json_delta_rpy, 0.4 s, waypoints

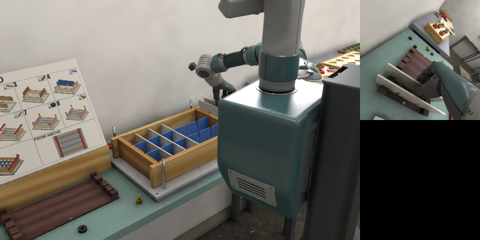R 545 -532 47, 0 2 -100, -17 -98 -2, 0, tips 15 39 124, 22 53 125, 4 54 126, -10 40 66, -21 39 59. Base. Camera -253 630 660, 60 -67 -43, -76 -65 -3

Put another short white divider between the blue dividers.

{"arm": {"position": {"x": -1.1, "y": 0.6, "z": 43.9}, "rotation": {"roll": 0.3, "pitch": -0.4, "yaw": 0.0}, "thumb": {"thumb_x": 0.9, "thumb_y": 14.9, "thumb_z": -5.7}, "index": {"index_x": -1.7, "index_y": -11.5, "index_z": -4.9}, "middle": {"middle_x": -0.7, "middle_y": -1.8, "middle_z": -0.9}, "ring": {"ring_x": 0.0, "ring_y": 0.0, "ring_z": 0.4}, "little": {"little_x": 0.4, "little_y": 0.1, "little_z": 0.5}}}
